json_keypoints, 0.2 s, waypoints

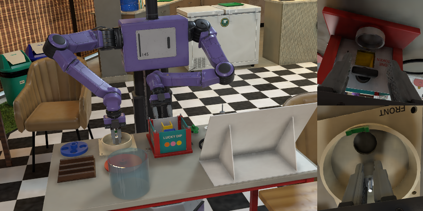R 378 -256 30, 0 0 -100, 1 100 0, 16. L 336 -22 86, 66 2 -75, -3 100 0, 58. Base. Camera 1896 -327 770, -92 17 -36, 20 98 -5
{"right": {"points": [377.7, -256.6, 149.9, 378.0, -274.3, 29.8, 378.4, -238.7, 29.9]}, "left": {"points": [257.1, -24.7, 176.4, 334.5, 17.0, 85.9, 337.2, -60.7, 85.8]}, "base": [0.0, 0.0, 0.000]}

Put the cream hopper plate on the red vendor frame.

{"right": {"points": [383.5, -241.0, 237.6, 383.8, -251.3, 117.6, 383.9, -231.2, 117.6]}, "left": {"points": [267.0, -21.2, 198.8, 326.9, 22.5, 96.8, 333.0, -54.9, 96.8]}}
